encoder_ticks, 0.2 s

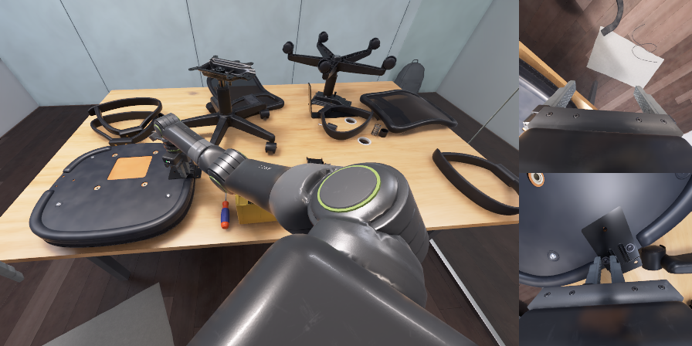R joints 55 17 38 16 -94 156, 688 -307 94, 0 0 -100, 39 -92 0, 16. L joints 49 11 69 14 -116 8, 641 235 162, 0 0 -100, 0 100 0, 110. Torso joints 722. Camera 110 -62 683, 44 -53 -73, -76 -65 0
2675,2243,2485,2232,981,3821,16,2602,2177,2829,2203,729,2143,110,722

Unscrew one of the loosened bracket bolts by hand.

2676,2243,2483,2232,982,3946,0,2602,2177,2829,2203,729,2143,110,722
